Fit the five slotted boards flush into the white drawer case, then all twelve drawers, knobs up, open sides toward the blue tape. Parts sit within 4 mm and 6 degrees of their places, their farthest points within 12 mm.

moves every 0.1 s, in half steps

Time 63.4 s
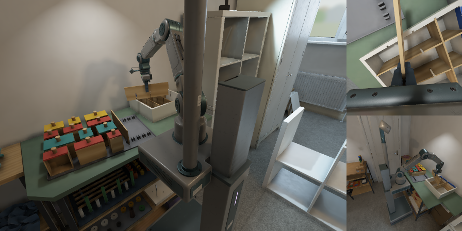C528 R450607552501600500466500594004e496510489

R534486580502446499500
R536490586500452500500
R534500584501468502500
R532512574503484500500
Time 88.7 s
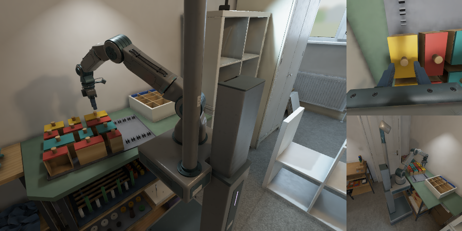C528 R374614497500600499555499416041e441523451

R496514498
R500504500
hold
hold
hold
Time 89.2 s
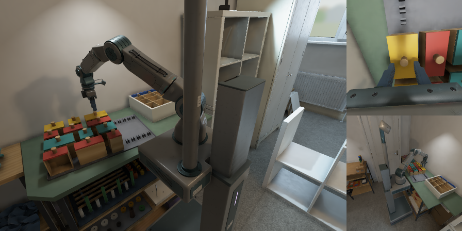C528 R374615497500600499555500416041e441524451

R500512500
R500524500
R500536500
R500540500500500500492
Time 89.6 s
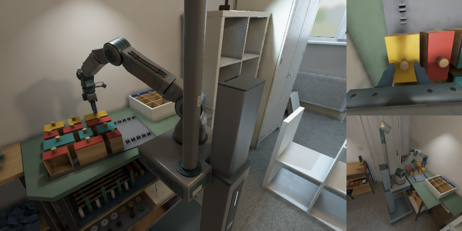C528 R374620497500600499555500416041e439526451

R500536500
R500522500
R500510500
hold
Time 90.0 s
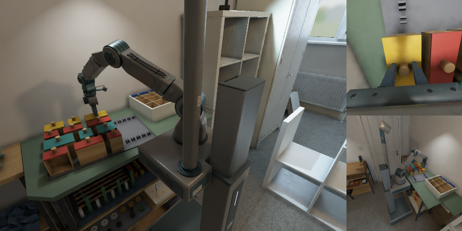C528 R374625497500600499555500416033e438528452

R500500500
R500498500500500500466
hold
R500500500
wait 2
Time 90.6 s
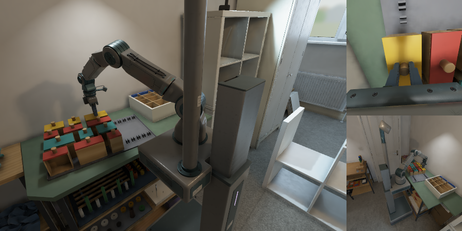C528 R374625497500600499555499416019e438528452

hold
R500484500
R501466502
R505440504
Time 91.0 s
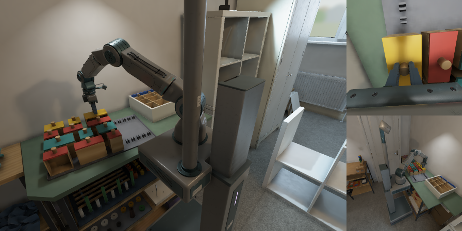C528 R374621497500600499555499416019e439527451

R513420511
R535410527500498500500
R558412545500492500500
R576428556499478498500
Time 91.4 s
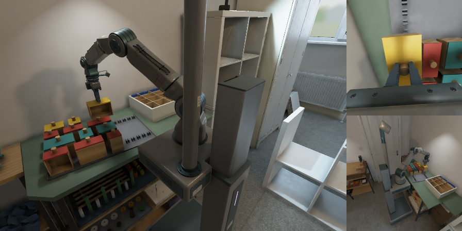C528 R383602504499600500559500419019e446517452

R582448561499462498500
R575470559499450498500
R567482550499444498500
R560492545499442498500
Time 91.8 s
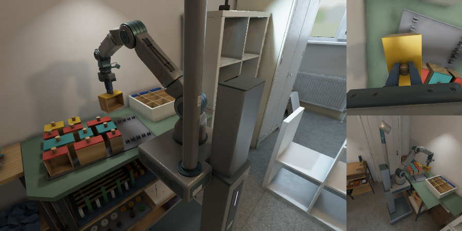C528 R398596516500600499585499447019e456510458

R554496543500440500500
R555500541500440500500
R555498541500440500500
R554496540500440500500
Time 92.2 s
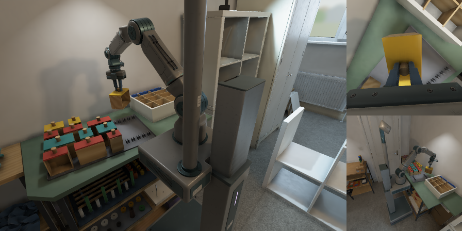C528 R408596524500600499599500483019e464507464

R552496541502440499500
R552496541499440498500
R555496541499440498500
R555496541500440500500
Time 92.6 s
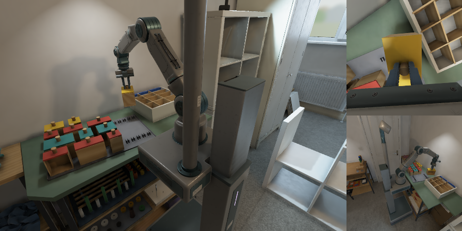C528 R421595534501600500594499533019e471506470

R554496540500440500500
R554494540500440500500
R554494540500440500500
R554494540500440500500
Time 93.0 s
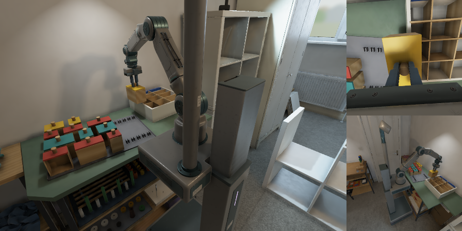C528 R432594543500600501571499571019e479505475

R554494540500440500500
R554496543500440500500
R554496543500440500500
R554494540500440500500
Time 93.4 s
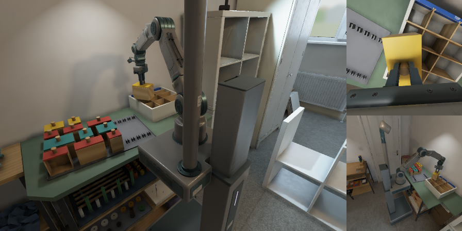C528 R444593552500600501533499594019e487506481

R554492540500440500500
R554494540500440500500
R554496540500440500500
R551496539500440500500
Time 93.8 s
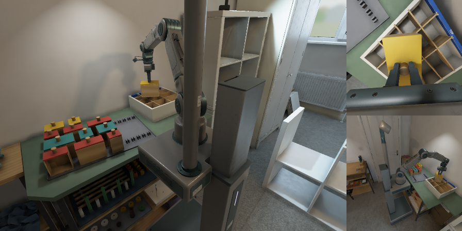C528 R454592560499600501494499600019e494508486

R554496540500438500500
R558496545500440500500
R566496549500442500500
R574496557498450501500
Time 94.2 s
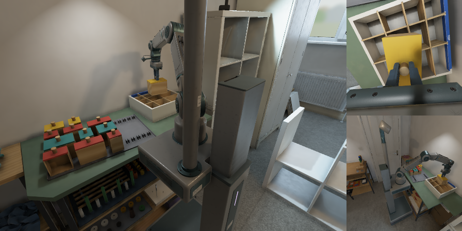C528 R468591571499600501448499585019e502512492

R583500563500460500500
R577512558500476500500
R562522547500490500500
R536526528
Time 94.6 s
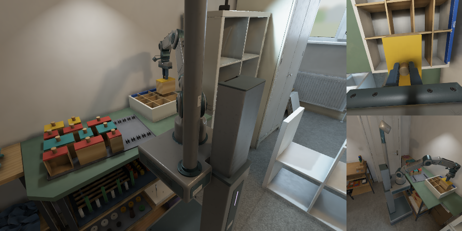C528 R483594583498600500435499576019e509520500

R517524513
R504512502
hold
R500498500500498500500
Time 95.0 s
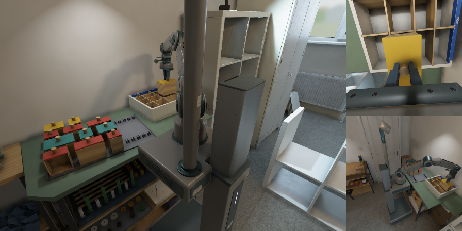C528 R484597584499600500435499576019e510522501

hold
hold
R500508500
R502516499
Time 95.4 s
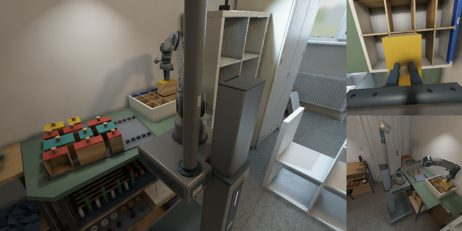C528 R484598584498600500435499576019e510523501

R502520499
R499520498
R499526498
R500532500
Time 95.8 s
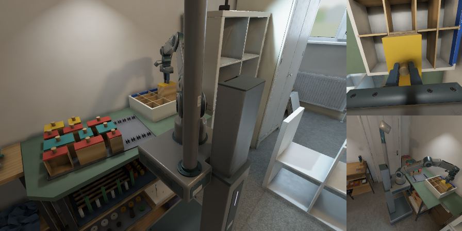C528 R484603584498600500435499576019e510524502

R500536500
R500540500
R500548500
R500554500
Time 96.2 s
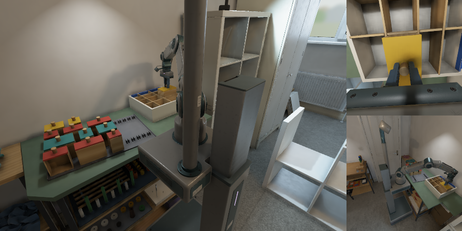C528 R484613584498600500435499576019e510527504

R500554500
R502550499
R500540500
R500528500
